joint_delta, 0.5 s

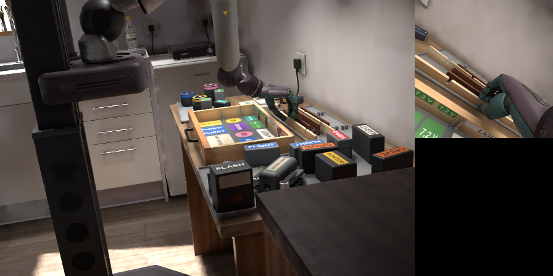R joints 5 66 15 111 13 -56 -17, 580 60 811, 35 -3 -94, 94 -4 35, 8, tips 16 35 124, 21 58 125, 4 59 125, -12 58 122, -28 61 109. Torso joints 749. Base. Camera 68 -1181 1195, 19 93 -31, 97 -23 -10

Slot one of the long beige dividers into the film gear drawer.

R502498502509500497500499t500499501i500499500m500498500r500500500 B500500500
